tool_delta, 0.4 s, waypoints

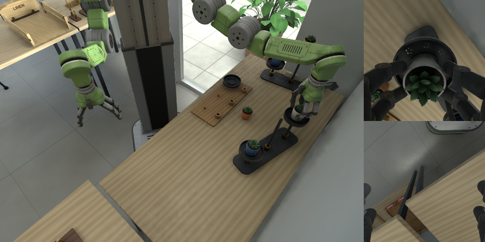R -334 689 568, 0 100 0, 97 0 22, 126, tips 18 -74 147, 18 74 147, -18 74 147, -18 -74 147. L 461 719 612, 0 100 0, 6 0 -100, 43, tips 19 29 146, 18 -29 147, -18 -28 146, -18 28 147. Base. Camera 930, -2 79 62, 100 2 0

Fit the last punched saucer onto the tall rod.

R500500500500500500500 L500500470499500500547t500526500i500474500m500473500r500527500 B500500500
